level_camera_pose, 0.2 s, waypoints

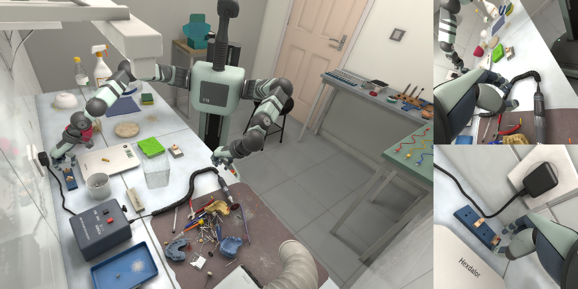R -514 688 641, 0 100 0, -81 0 -59, 19, tips 13 18 104, 13 62 106, 5 36 62, -8 34 56. L 88 613 638, 0 100 0, 87 0 -49, 24, tips 12 -21 105, 20 -58 105, 5 -58 105, -8 -34 55. Base. Camera 728, 7 62 78, 99 -11 0
R371672410500600500419500441019t500500500i500500500m500500500r500500500 L522653409500600500587500451024t500500500i500500500m500500500r500500500 B500500500

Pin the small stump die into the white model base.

R371674410500600500419500441019 Li500499500
